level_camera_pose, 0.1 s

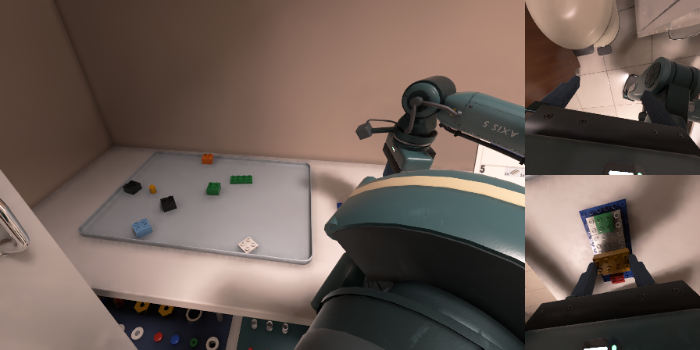R 277 340 406, 0 100 0, 15 0 99, 56. L -262 682 -237, -8 99 -10, 53 13 84, 110. Base. Head -50 36. Camera 1210, 0 58 81, 100 0 0
R569585352500600500515500599056 L435670191492599490553513584110 B500500500 E500500

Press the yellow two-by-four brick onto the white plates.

R569587351500600501516499599045
